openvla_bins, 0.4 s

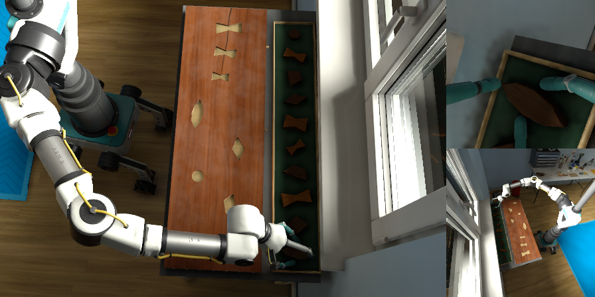R 222 303 1316, 59 42 69, -75 -3 66, 54, tips 0 -34 200, 29 17 199, -29 16 200. Base. Camera 1377, 0 -31 -95

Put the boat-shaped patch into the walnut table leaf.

128 128 129 128 128 128 74 128 130 128 126 127 128 131 127 128 128 128 128
